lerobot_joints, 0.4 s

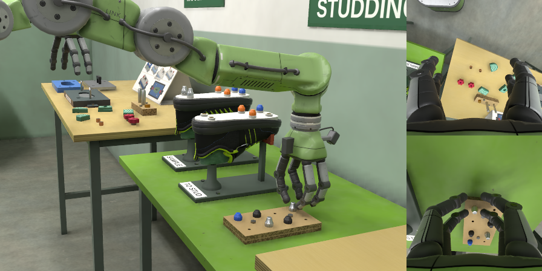R joints 24 30 31 22 150 99 -132, 582 -417 800, 0 0 -100, -21 -98 0, 23, tips 18 -19 146, 18 20 147, -18 20 146, -18 -20 146. L joints 21 -9 83 45 105 165 -6, 484 350 1006, 0 0 -100, 0 100 0, 126, tips 18 74 147, 18 -74 147, -18 -74 147, -18 74 147. Torso joints 738. Base. Camera -193 -936 1159, 67 70 -24, 73 -69 2
{"right_j1.pos": 23.6, "right_j2.pos": 29.9, "right_j3.pos": 30.8, "right_j4.pos": 21.9, "right_j5.pos": 149.5, "right_j6.pos": 99.2, "right_j7.pos": -131.8, "right_grip.pos": 18, "right_thumb_x.pos": 18.4, "right_thumb_y.pos": -19.5, "right_thumb_z.pos": 146.4, "right_index_x.pos": 18.4, "right_index_y.pos": 19.6, "right_index_z.pos": 146.7, "right_middle_x.pos": -18.4, "right_middle_y.pos": 19.5, "right_middle_z.pos": 146.5, "right_ring_x.pos": -18.4, "right_ring_y.pos": -19.5, "right_ring_z.pos": 146.4, "left_j1.pos": 20.8, "left_j2.pos": -9.5, "left_j3.pos": 82.9, "left_j4.pos": 44.9, "left_j5.pos": 104.7, "left_j6.pos": 165.1, "left_j7.pos": -6.0, "left_grip.pos": 100, "left_thumb_x.pos": 18.4, "left_thumb_y.pos": 74.0, "left_thumb_z.pos": 146.6, "left_index_x.pos": 18.4, "left_index_y.pos": -74.1, "left_index_z.pos": 146.5, "left_middle_x.pos": -18.4, "left_middle_y.pos": -74.1, "left_middle_z.pos": 146.5, "left_ring_x.pos": -18.4, "left_ring_y.pos": 74.1, "left_ring_z.pos": 146.5, "t1.pos": 738.4, "forward.pos": 0.0, "left.pos": 0.0, "turn_left.pos": 0.0}

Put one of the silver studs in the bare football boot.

{"right_j1.pos": 23.6, "right_j2.pos": 30.6, "right_j3.pos": 29.1, "right_j4.pos": 21.8, "right_j5.pos": 150.3, "right_j6.pos": 97.5, "right_j7.pos": -131.0, "right_grip.pos": 19, "right_thumb_x.pos": 18.4, "right_thumb_y.pos": -20.2, "right_thumb_z.pos": 146.4, "right_index_x.pos": 18.4, "right_index_y.pos": 20.1, "right_index_z.pos": 146.6, "right_middle_x.pos": -18.4, "right_middle_y.pos": 20.0, "right_middle_z.pos": 146.3, "right_ring_x.pos": -18.4, "right_ring_y.pos": -19.1, "right_ring_z.pos": 146.1, "left_j1.pos": 20.8, "left_j2.pos": -9.5, "left_j3.pos": 82.9, "left_j4.pos": 44.9, "left_j5.pos": 104.7, "left_j6.pos": 165.1, "left_j7.pos": -6.0, "left_grip.pos": 100, "left_thumb_x.pos": 18.4, "left_thumb_y.pos": 74.0, "left_thumb_z.pos": 146.6, "left_index_x.pos": 18.4, "left_index_y.pos": -74.1, "left_index_z.pos": 146.5, "left_middle_x.pos": -18.4, "left_middle_y.pos": -74.1, "left_middle_z.pos": 146.5, "left_ring_x.pos": -18.4, "left_ring_y.pos": 74.1, "left_ring_z.pos": 146.5, "t1.pos": 738.4, "forward.pos": 0.0, "left.pos": 0.1, "turn_left.pos": 0.0}
